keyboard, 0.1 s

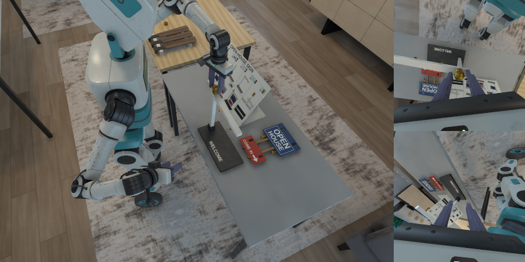R -96 897 435, 39 71 59, -92 31 23, 42. L 84 820 790, 0 100 2, -67 -2 74, 42. Base. Camera 1190, 0 83 56, 100 0 0

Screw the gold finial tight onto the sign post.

L> q11 x40
